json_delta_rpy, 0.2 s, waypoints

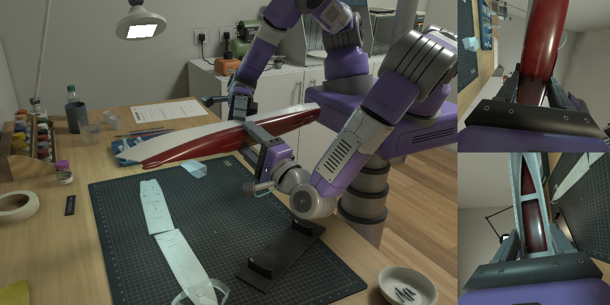R 500 49 205, 47 86 -20, 5 -25 -97, 62. L 492 87 195, 17 -96 24, -4 24 97, 57. Camera 856 795 547, -37 -82 -44, -91 41 0

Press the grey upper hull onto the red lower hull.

{"right": {"position": {"x": -0.3, "y": 1.3, "z": -0.3}, "rotation": {"roll": 0.1, "pitch": 0.0, "yaw": 0.0}, "grip": 0.56}, "left": {"position": {"x": 0.4, "y": -1.4, "z": 1.0}, "rotation": {"roll": -0.4, "pitch": 0.2, "yaw": 0.0}, "grip": 0.84}}
